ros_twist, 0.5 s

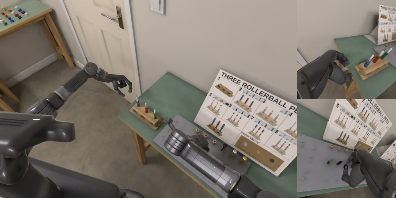R 382 -314 72, 0 0 -100, 66 -75 0, 5, tips 17 32 107, 19 59 108, 6 44 67, -10 41 59, -22 41 54. L 614 89 59, -37 -56 -74, -84 55 1, 30, tips 15 -25 124, 23 -69 125, 6 -69 125, -10 -40 66, -21 -39 60. Base. Camera 17 -259 868, 57 21 -79, 29 -96 -5

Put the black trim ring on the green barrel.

right_twist: {linear: {x: 0.081, y: 0.125, z: 0.059}, angular: {x: -0.02, y: -0.02, z: 0.71}}
right_gripper: {position: 0.001}
right_thumb: {thumb_x: 0.000, thumb_y: 0.000, thumb_z: 0.000}
right_index: {index_x: 0.000, index_y: 0.000, index_z: 0.000}
right_middle: {middle_x: 0.000, middle_y: 0.000, middle_z: 0.000}
right_ring: {ring_x: 0.000, ring_y: 0.000, ring_z: 0.000}
right_little: {little_x: 0.000, little_y: 0.000, little_z: 0.000}
left_twist: {linear: {x: 0.000, y: 0.000, z: 0.000}, angular: {x: 0.00, y: 0.00, z: 0.00}}
left_gripper: {position: 0.030}
left_thumb: {thumb_x: 0.000, thumb_y: 0.000, thumb_z: 0.000}
left_index: {index_x: 0.000, index_y: 0.000, index_z: 0.000}
left_middle: {middle_x: 0.000, middle_y: 0.000, middle_z: 0.000}
left_ring: {ring_x: 0.000, ring_y: 0.000, ring_z: 0.000}
left_little: {little_x: 0.000, little_y: 0.000, little_z: 0.000}
cmd_vel: {linear: {x: 0.000, y: 0.000}, angular: {z: 0.000}}
